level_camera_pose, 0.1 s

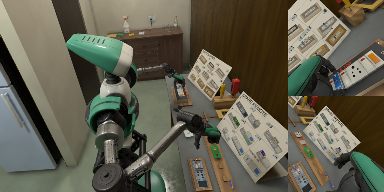R 196 676 601, 1 100 0, 91 -1 42, 66, tips 16 6 125, 23 87 126, 6 87 126, -10 40 66, -21 39 60. L 207 918 1447, 0 100 3, -100 0 0, 25, tips 15 -19 124, 16 -73 125, 7 -45 62, -10 -43 56, -22 -42 50. Base. Camera 993, -6 56 83, 99 10 0
R549669400501600500591499542066t500500500i500500500m500500500r500500500l500500500 L552730612500600503400500500025t500500500i500500500m500500500r500500500l500500500 B500500500

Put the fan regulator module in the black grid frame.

L552730612500600503400500500009t502471492i503527492
